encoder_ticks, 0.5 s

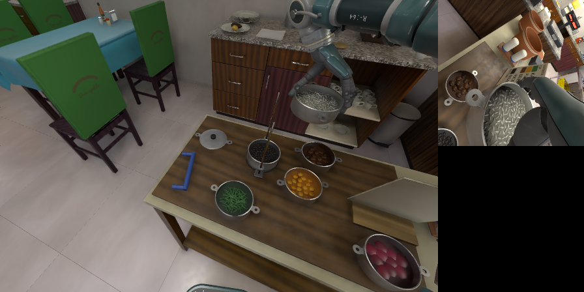R joints 120 22 -125 64 -73 115 -55, 580 -213 312, -22 11 -97, -20 -98 -7, 96, tips 16 -24 118, 21 112 120, 4 111 124, -12 106 122, -28 104 102. Torso joints 664. Base. Head 7 49. Camera 132 6 602, 65 8 -75, 12 -99 0
3417,2301,625,2779,1220,3356,1424,96,16,-24,118,21,112,120,4,111,124,-12,106,122,-28,104,102,664,0,0,2048,2125,2602

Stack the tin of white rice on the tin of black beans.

3433,2083,430,2579,1490,3351,1453,96,11,2,124,20,88,126,5,90,126,-11,99,123,-28,104,102,663,0,0,2048,2125,2602
